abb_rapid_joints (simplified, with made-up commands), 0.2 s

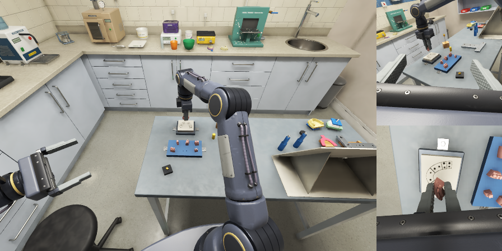R joints -3 51 -7 51 -14 78 106, 630 -252 91, 0 1 -100, -97 25 1, 17. L joints 22 12 -5 115 67 84 30, 411 169 248, 27 -96 -7, -93 -24 -29, 110. Torso joints 506. Base. Camera 49 -30 643, 66 -27 -70, -38 -93 0
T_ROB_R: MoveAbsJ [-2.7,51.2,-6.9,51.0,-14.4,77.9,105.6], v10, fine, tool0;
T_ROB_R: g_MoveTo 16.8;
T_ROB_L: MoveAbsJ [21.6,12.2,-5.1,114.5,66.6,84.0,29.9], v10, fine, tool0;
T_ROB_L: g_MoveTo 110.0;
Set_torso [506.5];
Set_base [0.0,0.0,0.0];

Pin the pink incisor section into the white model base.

T_ROB_R: MoveAbsJ [-2.3,54.4,-8.7,46.4,-12.9,78.5,113.4], v100, fine, tool0;
T_ROB_R: g_MoveTo 0.0;
T_ROB_L: MoveAbsJ [21.5,12.1,-5.0,114.5,66.6,84.1,30.0], v10, fine, tool0;
Set_base [-0.1,0.0,0.0];
